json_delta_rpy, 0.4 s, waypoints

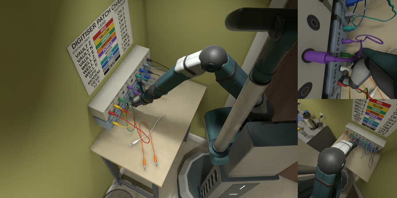R 257 589 980, -13 89 -43, 49 -32 -81, 9, tips 18 30 107, 18 65 108, 6 43 74. Base. Camera -418 451 2004, 57 2 -82, -3 -100 -4

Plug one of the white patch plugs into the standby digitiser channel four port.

{"arm": {"position": {"x": -0.6, "y": 0.6, "z": -0.6}, "rotation": {"roll": 0.0, "pitch": 0.1, "yaw": 0.2}, "grip": 0.10, "thumb": {"thumb_x": -0.1, "thumb_y": 0.9, "thumb_z": -0.6}, "index": {"index_x": -0.1, "index_y": 0.2, "index_z": -0.1}, "middle": {"middle_x": -0.1, "middle_y": 0.1, "middle_z": 1.0}}, "base": {"forward": -0.1, "left": 0.0, "turn_left": 0.0}}
